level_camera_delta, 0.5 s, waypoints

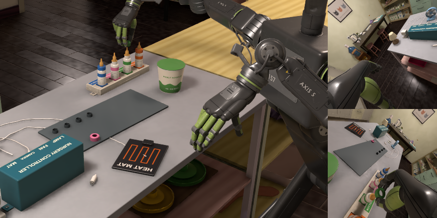R -116 824 2033, -1 100 0, -52 -1 -85, 23, tips 15 26 125, 24 64 125, 6 65 125, -10 43 56, -22 42 51. L 147 654 1060, 0 100 0, 90 0 43, 96, tips 15 12 123, 21 -106 124, 4 -106 125, -13 -107 122, -28 -104 102. Base. Camera 1840, 2 48 88, 100 -4 0

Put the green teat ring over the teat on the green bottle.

R501537502500500500485t501518495i499491498m500490496r500500500l500500500 L500500500500500500500 B500500500
